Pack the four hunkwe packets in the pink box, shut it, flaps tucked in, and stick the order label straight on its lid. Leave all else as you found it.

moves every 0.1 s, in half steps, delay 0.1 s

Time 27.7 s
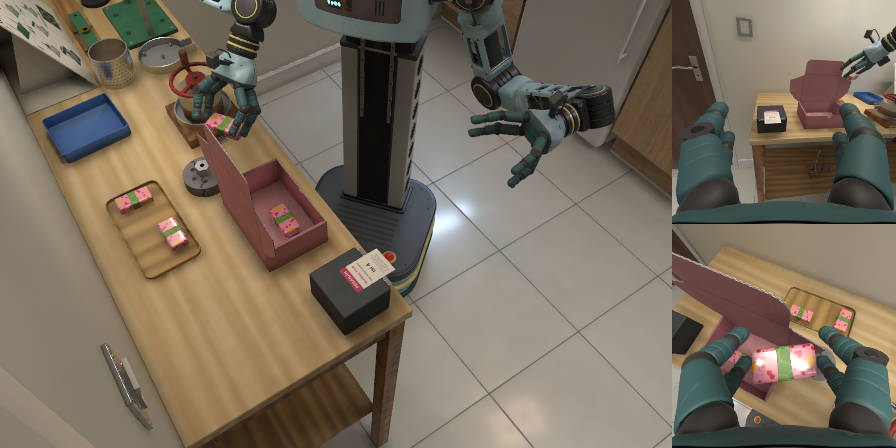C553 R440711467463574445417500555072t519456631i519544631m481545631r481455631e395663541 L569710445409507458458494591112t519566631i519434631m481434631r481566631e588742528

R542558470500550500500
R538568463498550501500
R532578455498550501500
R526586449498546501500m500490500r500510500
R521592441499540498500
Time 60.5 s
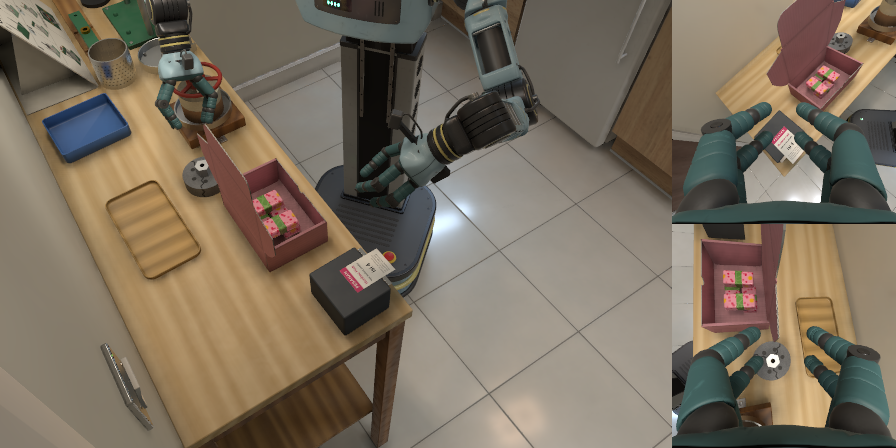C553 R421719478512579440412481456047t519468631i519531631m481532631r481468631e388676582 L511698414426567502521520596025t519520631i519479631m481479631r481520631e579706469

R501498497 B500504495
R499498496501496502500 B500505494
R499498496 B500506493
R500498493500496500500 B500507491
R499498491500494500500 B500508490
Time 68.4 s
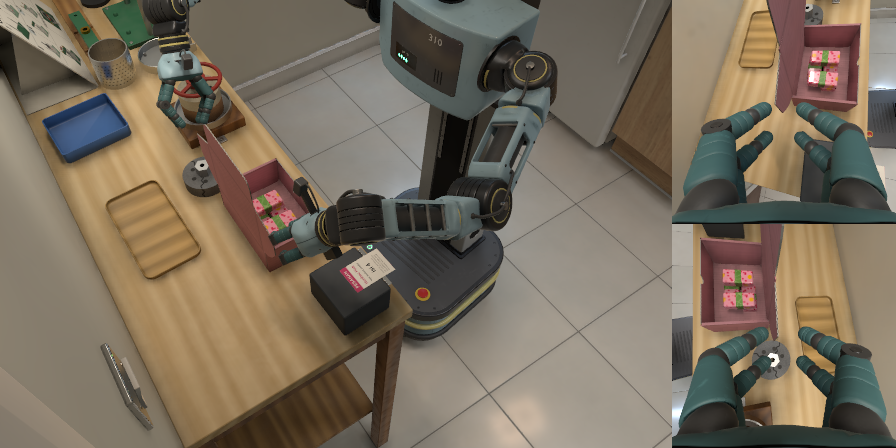C553 R420719478512580441412481456028t519477630i519522630m481521630r481478630e446686580 L474720403447576538573519565025t519520631i519479631m481479631r481520631e558715420

Rt500502499i500496499m500495499r500505499
R504498499t500499501i500502501m500501501r500499501 L497498499
Ri500501501
Rt500500501
Rr500499500
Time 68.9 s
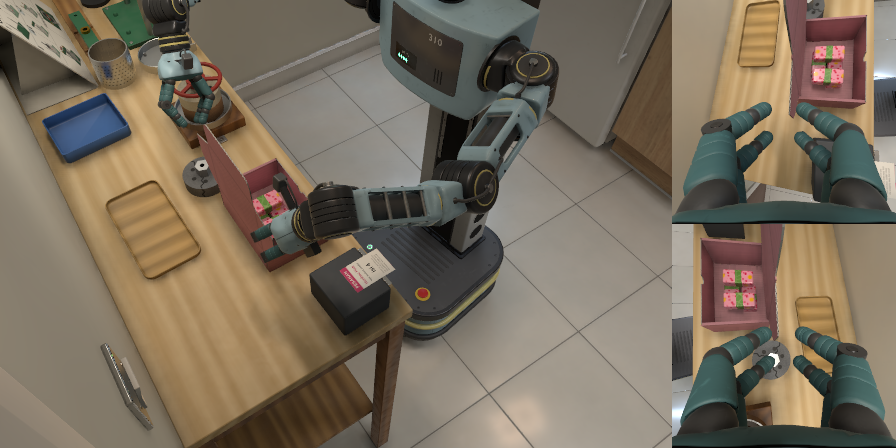C553 R421719478512579441412481456024t519480631i519520631m481519631r481481631e446686580 L469719403452580536577518562025t519520631i519479631m481479631r481520631e552708422

Rm500501500
hold
R504498499 L506500501
hold
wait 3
R509512492t500503499i500496499m500497499r500503499 L499512510500498500500t500497499i500504499m500504499r500497499
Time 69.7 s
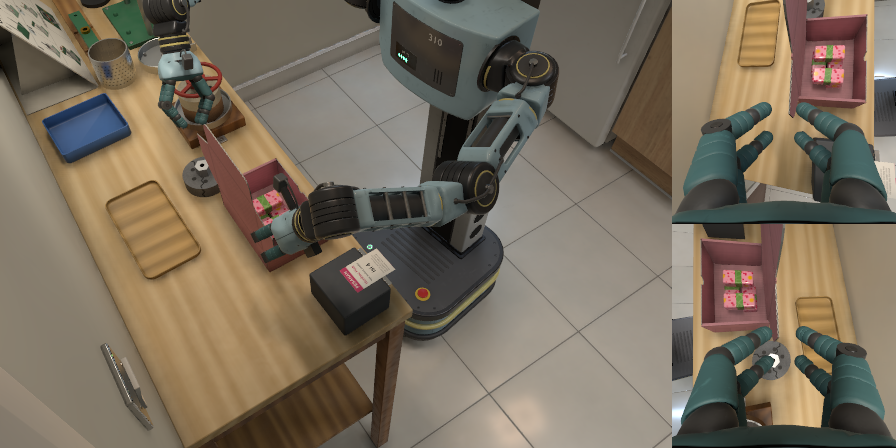C553 R421719478512579441412481456024t519480631i519520631m481520631r481480631e446686580 L469719403452580536576518562025t519520631i519479631m481479631r481520631e552708422

R517526482502500499500t500507498i500491497m500491497r500508497 L496526519t500493498i500510497m500510497r500491498
R522540471t500502499i500497499m500497499r500503499 L490540528500496500500t500498499i500504499m500504499r500497499
R524546467t500505499i500493498m500493498r500507498 L487548531t500495499i500508498m500508498r500493498
R522544471t500499501i500501501m500501501r500499501 L487546528t500501501i500497501m500497501r500502501
R521540477t500503499i500496499m500496499r500503499 L488538525
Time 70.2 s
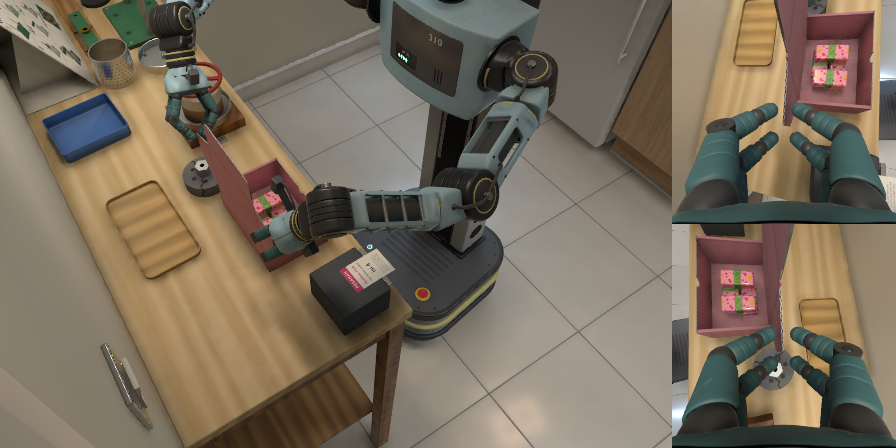C553 R424725473513580441412482456011t519486630i519513629m481513629r481486629e445687577 L467725407451580535575518563011t519515630i519487630m481487630r481514629e553714423

R517532482500500500500t500497501i500504502m500504502r500497502 L493530522
R514526486r500497502 L493526519i500498501m500498501
R511516491 Lt500501500
hold
Ri500501500 L502502503
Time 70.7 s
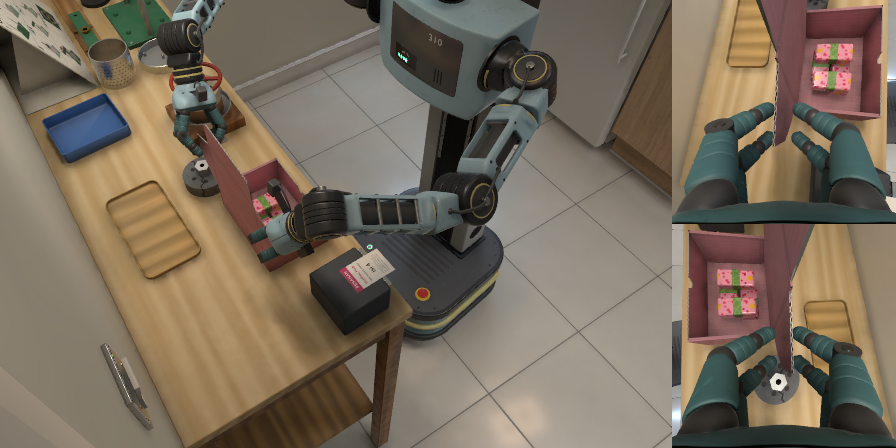C553 R426731470513580441412482456017t519483631i519516631m481517631r481484631e444689575 L465731410451580535575518563018t519517631i519483631m481483631r481517631e554718424

R503500501
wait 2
Rt500505500i500495500m500495500r500505500 Lt500495500i500505500m500505500r500496500
hold
Rt500505500i500495500m500495500r500506500 Lt500495500i500505500m500505500r500496500
Rt500505500i500495500m500495500r500506500 Lt500495500i500505500m500505500r500496500
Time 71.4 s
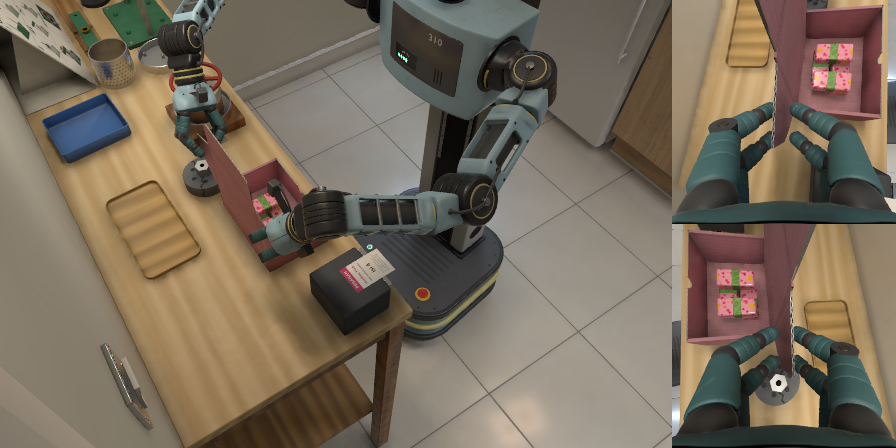C553 R426732469513580441412482456010t519487631i519513631m481513631r481487631e444689575 L465732410451580535575518563010t519513631i519487631m481487631r481514631e554719424

Rt500505500i500495500m500495500r500506500 Lt500495500i500505500m500505500r500496500
Rt500505500i500495500m500495500r500506500 Lt500495500i500505500m500505500r500496500
Rt500505500i500495500m500494500r500505500 Lt500495500i500505500m500505500r500496500
Rt500502499i500497498m500497498r500504498 Lt500499500i500501500m500505500r500496500
Rt500504498i500492496m500492496r500508496 Lm500501499r500496500
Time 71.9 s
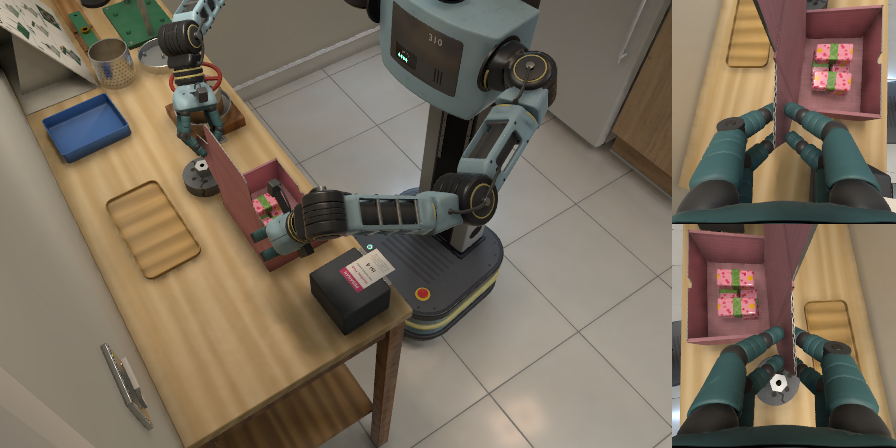C553 R426731470513580441412482456000t519493632i519509632m481508632r481493632e444689575 L465731410451580535575518563000t519507632i519491632m481493632r481509631e554719424

Rt500507496i500487493m500487493r500513493 Lt500496498i500507497m500505497r500496498
Rr500513493 Lt500492497i500512495m500510495r500492496
Rt500507496 Lt500490496i500515493m500515493r500488494
R505498504500504500500 L505498504502494499500
R511498505499514498500 L509498506503486501500m500513494e507522503
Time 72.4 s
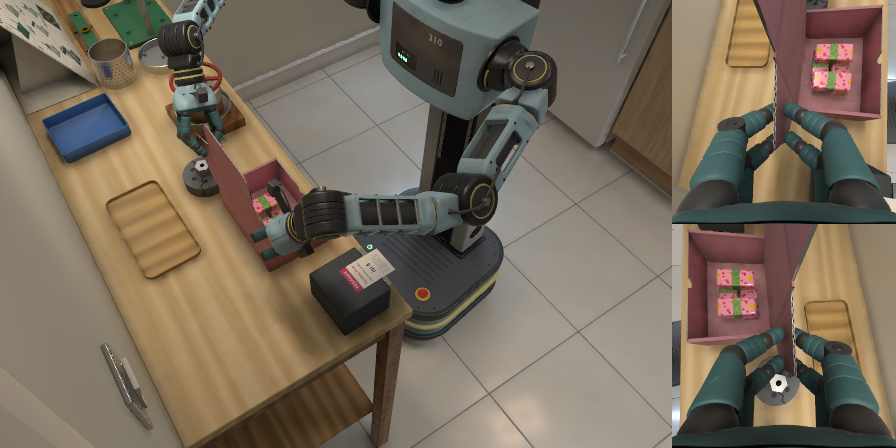C553 R426732469513580441412482456000t519494630i519508631m481507631r481494631e444689575 L465732411451580535575518563000t519506631i519493631m481494631r481507631e554719424

R516498506499526498500 L514498510503474501500
R521498510499536498500 L519498514503464501500
R524498511499544498500 L521498517503458501500
R527498508499546496500e508478519 L519500518504454499500
R529500507497548495500 L519500521507454500500
